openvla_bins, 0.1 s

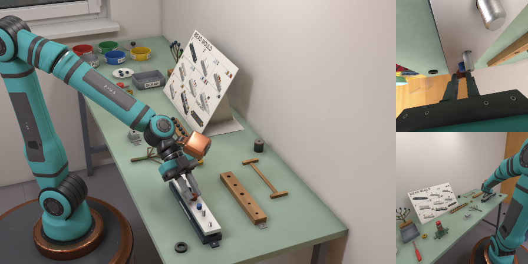R -13 187 1579, 48 85 -23, 80 -31 52, 18. Camera 1050, 1 -85 -52

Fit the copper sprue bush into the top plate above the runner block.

128 128 128 128 128 128 0
